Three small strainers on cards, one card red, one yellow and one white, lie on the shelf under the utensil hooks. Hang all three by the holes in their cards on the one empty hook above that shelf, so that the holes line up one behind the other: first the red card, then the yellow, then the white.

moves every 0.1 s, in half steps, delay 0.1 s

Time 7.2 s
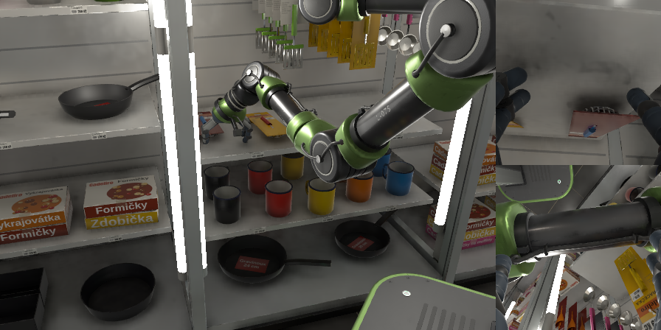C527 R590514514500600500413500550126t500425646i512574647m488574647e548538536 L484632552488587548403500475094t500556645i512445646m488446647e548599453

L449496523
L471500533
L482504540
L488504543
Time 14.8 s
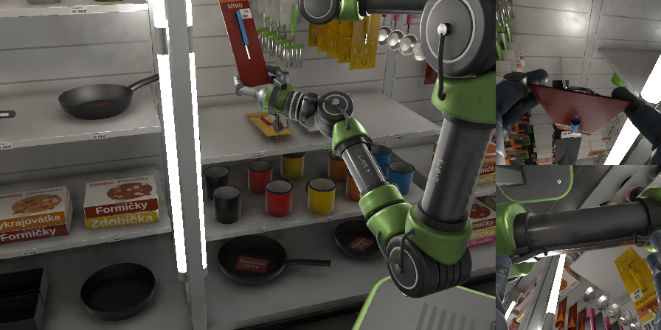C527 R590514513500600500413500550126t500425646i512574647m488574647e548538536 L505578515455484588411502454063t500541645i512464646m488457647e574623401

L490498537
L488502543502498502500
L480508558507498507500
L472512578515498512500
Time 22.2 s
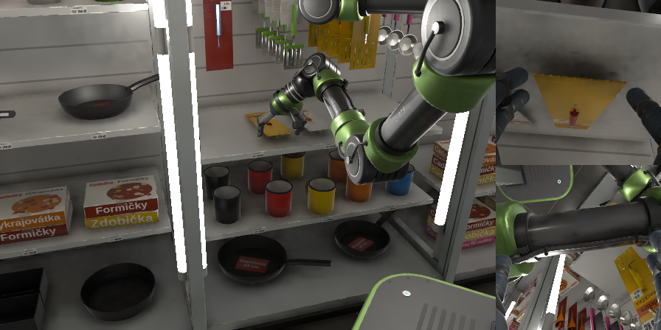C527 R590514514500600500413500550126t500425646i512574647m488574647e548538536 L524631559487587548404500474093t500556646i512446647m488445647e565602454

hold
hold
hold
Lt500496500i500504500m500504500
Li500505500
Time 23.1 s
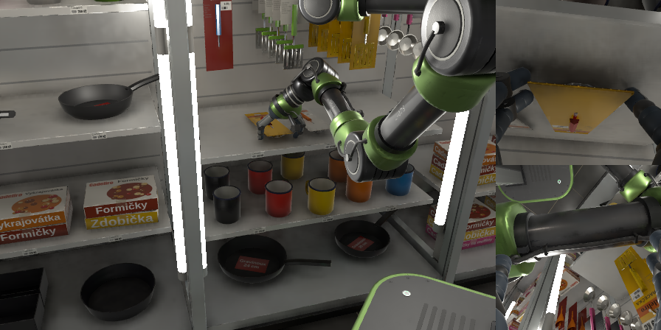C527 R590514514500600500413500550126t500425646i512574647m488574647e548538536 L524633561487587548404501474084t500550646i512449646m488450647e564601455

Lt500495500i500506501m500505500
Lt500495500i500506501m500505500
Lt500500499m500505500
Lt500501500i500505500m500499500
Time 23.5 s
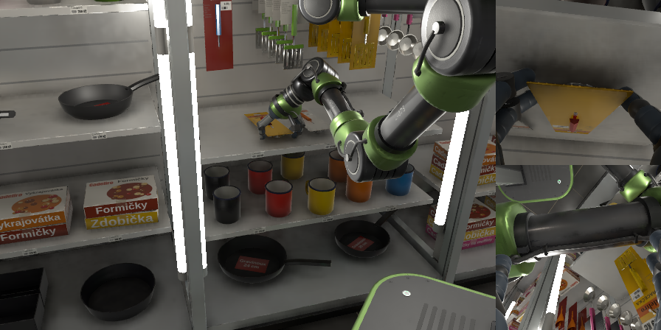C527 R590514514500600500413500550126t500425646i512574647m488574647e548538536 L524633561488587548404501474074t500545646i512453647m488454647e564601455

Li500505500m500499500
Lm500499500
Li500505500
Li500505500
Li500505500
Li500505500
Li500505500
Li500505500
Li500505500
Li500505500
Li500505500
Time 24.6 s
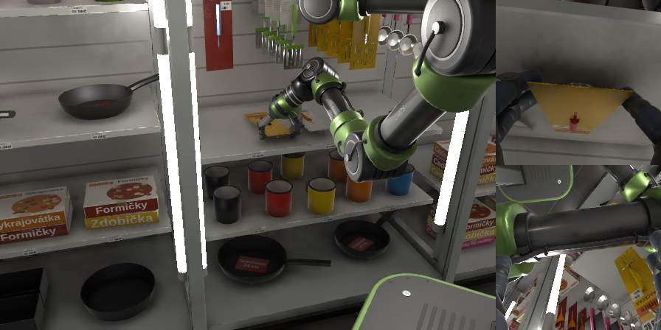C527 R590514514500600500413500550126t500425646i512574647m488574647e548538536 L524633561488587548404501474073t500546646i512460646m488454647e564601455

Lt500492500i500506500m500506500
Lt500483498i500512499m500513499
Lt500476496i500518498m500518498
L500498496t500481496i500517497m500519498
L501484486t500479496i500521496m500523497
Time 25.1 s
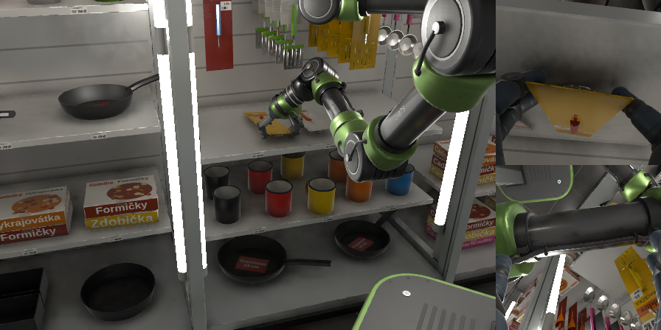C527 R590514514500600500413500550126t500425646i512574647m488574647e548538536 L524633561488587548404501474064t500540645i512462646m488455647e564601455

L503468474502500502500
L501458454506498503500
L496458435512496503500
L490460415516492504500
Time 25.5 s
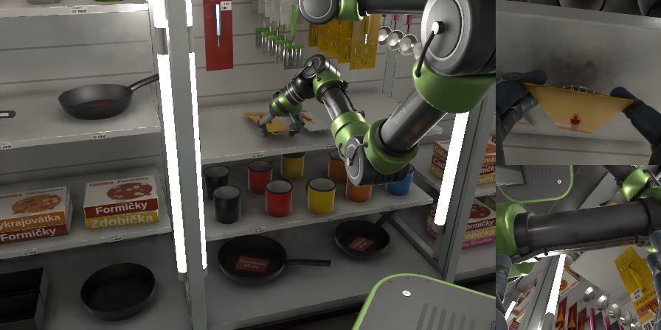C527 R590514514500600500413500550126t500425646i512574647m488574647e548538536 L524630558487586549404500473063t500539645i512463646m488456647e565603453

L488458402520492504500
L486458394522490502500
L487460392522490502500
L484462394522490504500
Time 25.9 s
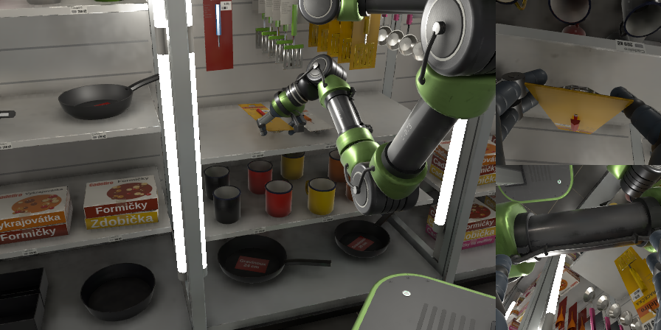C527 R590514514500600500413500550126t500425646i512574647m488574647e548538536 L522623543483581557405502469063t500539645i512463646m488456647e566612439

L482462394522490504500
L482462398524490504500
L482462400526490505500
L483462408527490507500
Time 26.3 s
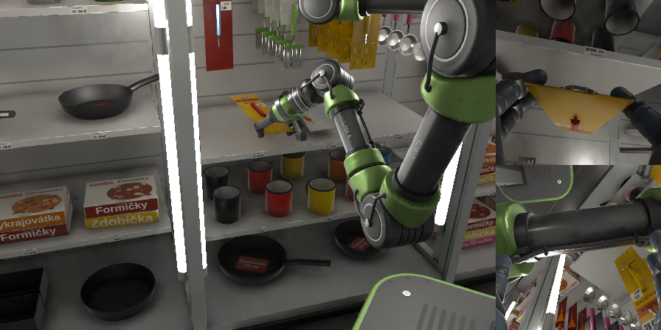C527 R590514514500600500413500550126t500425646i512574647m488574647e548538537 L519617525478572566407504464063t500539645i512463646m488456647e568619423

L484464416529490511500
L485464432535490516500
L485466450538492518500
L487466471542492520500
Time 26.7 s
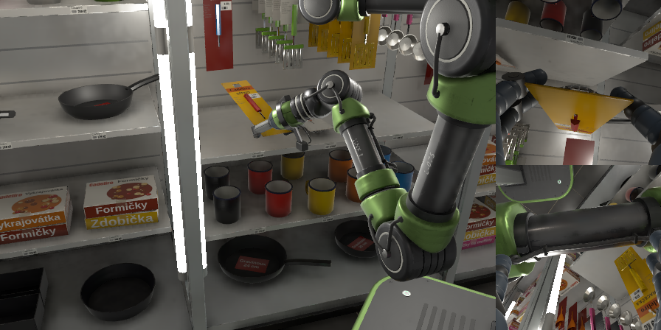C527 R590514513500600500413500550126t500425646i512574647m488574647e548538536 L516610511470559575409506460063t500539645i512463646m488456647e572622407

L487466487542494522500
L486466501544494524500
L481464508544494526500
L479462514544494526500
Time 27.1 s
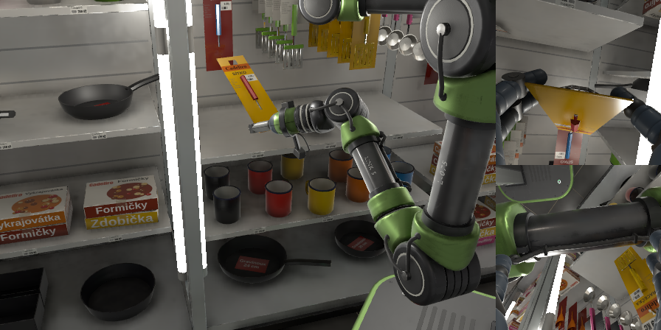C527 R590514513500600500413500550126t500425646i512574647m488574647e548538536 L513604508461535585410504457063t500539645i512463646m488456647e576623395

L476458516544496524500
L474452520542496524500
L474450521542496524500
L476454522536496522500
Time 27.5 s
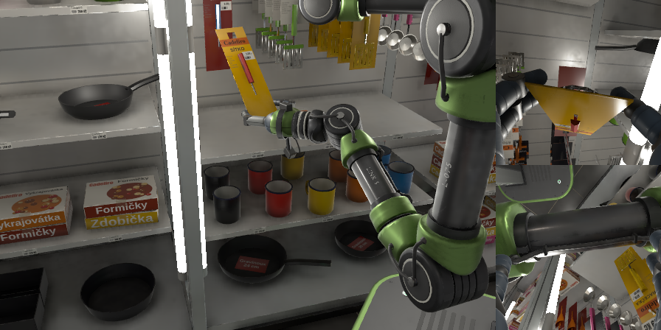C527 R590514513500600500413500550126t500425646i512574647m488574647e548538536 L509597510455507589411502455063t500539645i512463646m488456647e577623392

L480460518528496517500
L487474511517498510500
L493486505510498505500
hold
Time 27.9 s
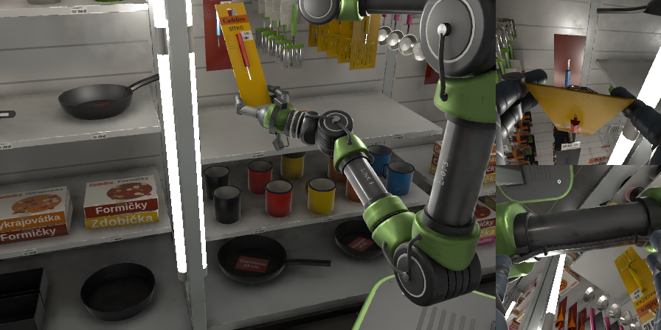C527 R590514513500600500413500550126t500425646i512574647m488574647e548538536 L505589514454487588411500454063t500539645i512463646m488456647e576623396

hold
L502498498
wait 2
L500474498
L500450496500502498500
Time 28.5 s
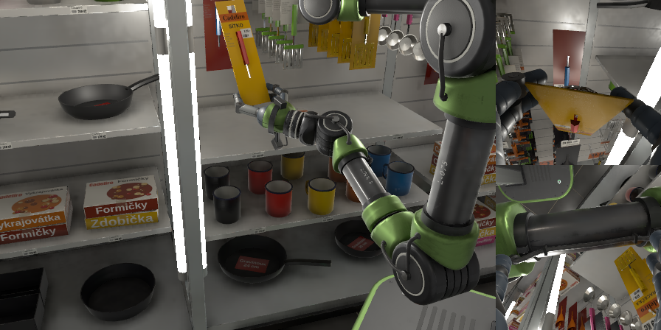C527 R590514513500600500413500550126t500425646i512574647m488574647e548538536 L505589514454485587412501453063t500539645i512463646m488456647e576623396

L500432500
L500434504
L498450516
L496470524
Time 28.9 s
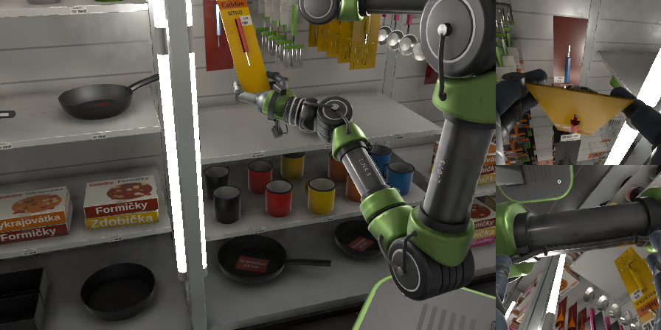C527 R590514513500600500413500550126t500425646i512574647m488574647e548538536 L505580514454485588411501454063t500539645i512463646m488456647e574623400

L493486531
L490494535
L488500541502500500500
L485504549506500505500
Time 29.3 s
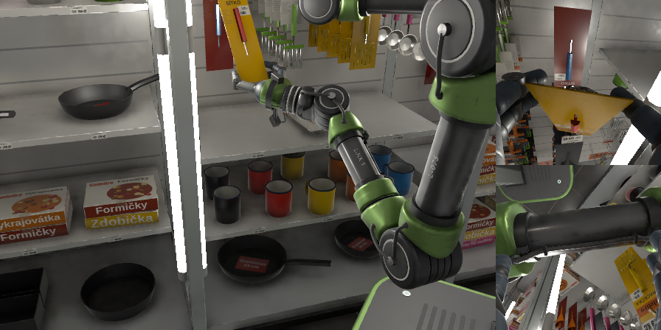C527 R590514513500600500413500550126t500425646i512574647m488574647e548538536 L504576519454485588411501454063t500539645i512463646m488456647e572622406

L475512568515498510500
L463520589524496517500
L453524610532494521500
L448524619534496523500
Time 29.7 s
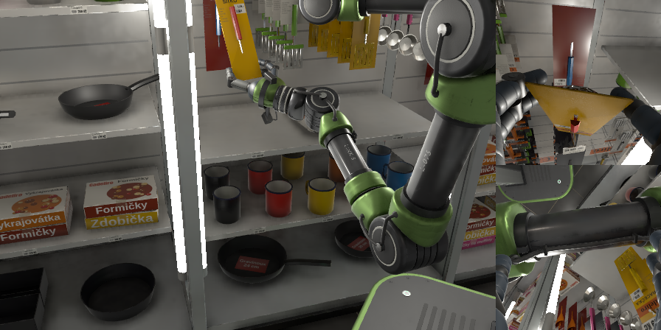C527 R590514513500600500413500550126t500425646i512574647m488574647e548538536 L499578530454477586412501453063t500539645i512463646m488456647e569621414

L448518615534506521500
L451512604532518519500
L457506584527530515500
L463504567521538512500
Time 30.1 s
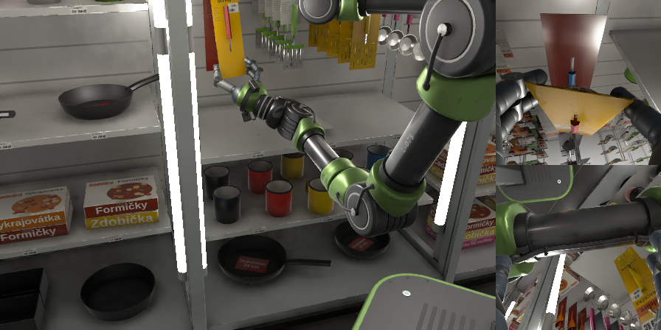C527 R590514514500600500413500550126t500425646i512574647m488574647e548538536 L491581549460455580411498454063t500539645i512463646m488456647e561614433

L473506546516538506500
L481506528510532503500
L491504513504520500500
hold
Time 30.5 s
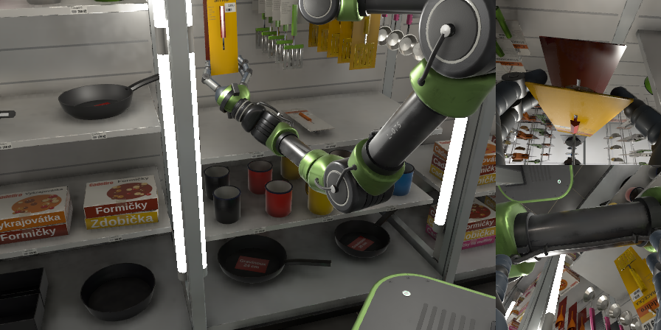C527 R590514514500600500413500550126t500425646i512574647m488574647e548538536 L486582559479445581404497473063t500539645i512463646m488456647e553608441

L500500498500504500500
L500500498
hold
hold
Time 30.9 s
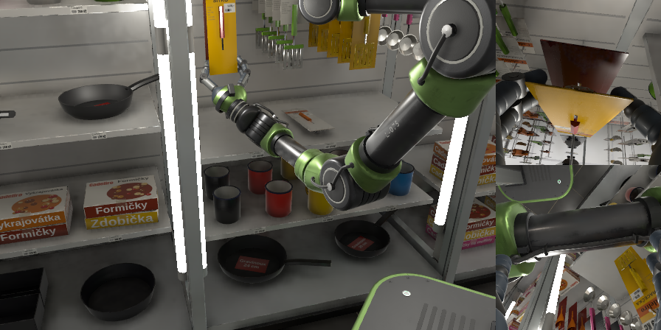C527 R590514514500600500413500550126t500425646i512574647m488574647e548538536 L485582560483444581403497478063t500539645i512463646m488456647e552607442

hold
Lt500490499i500510499m500511499
Lt500499500i500501500m500500501
Lt500501500i500499500m500498500
Lt500502500i500497500m500497500
Lt500503500i500497500m500497500
Lt500509500i500490500m500493500
Lt500514500i500485500m500488499
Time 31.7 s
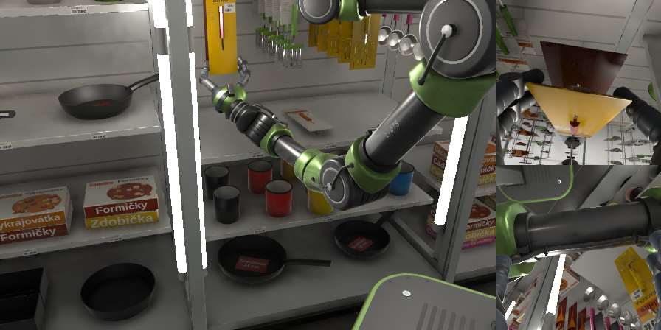C527 R590514514500600500413500550126t500425646i512574647m488574647e548538536 L485583560483444581403497478069t500543645i512460646m488453647e552607442

Lm500492499
Lt500506501m500498500
hold
L506498484
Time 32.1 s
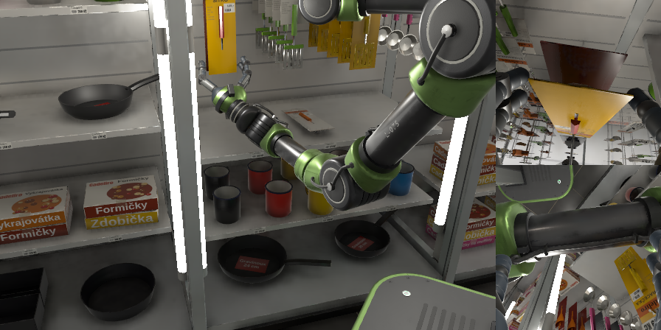C527 R590514514500600500413500550126t500425646i512574647m488574647e548538536 L485582560483444581403497478094t500556645i512446647m488443647e552607442

L514498461500498500500m500501500
L528500437494494497500
L546502420488490495500
L567506408481484490500
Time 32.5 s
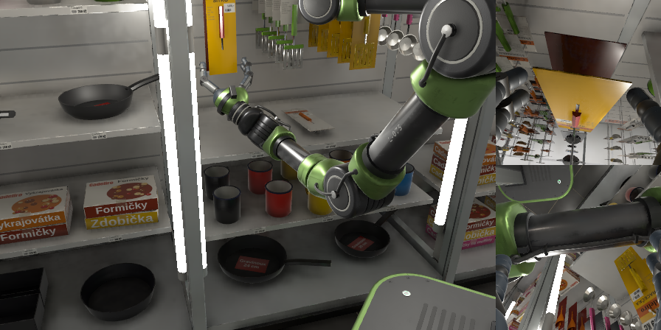C527 R590514514500600500413500550126t500425646i512574647m488574647e548538536 L487583555482445582403497477094t500556646i512445646m488445647e554611437

L582510400475478487500
L593512397469474485500
L597514395468472483500
L599514397466472482500
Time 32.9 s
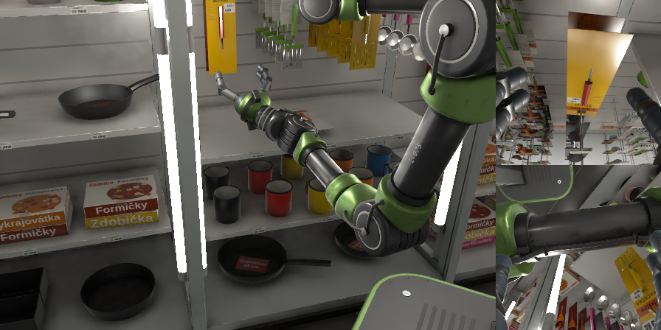C527 R590514513500600500413500550126t500425646i512574647m488574647e548538536 L499585539469458585406500466094t500556646i512445646m488445647e566620419

L598516399466472482500
L595518413464474482500
L593522431460478482500
L586526460458486482500
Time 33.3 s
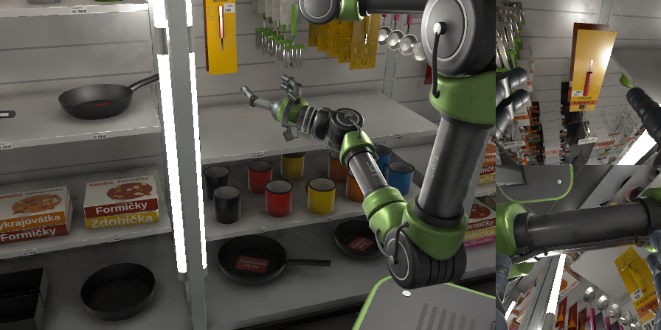C527 R590514513500600500413500550126t500425646i512574647m488574647e548538536 L515588523452480585413501451094t500556646i512445646m488445647e574623402

L579532492456496481500
L568534519456504481500
L562536540456508480500
L557534550456512480500
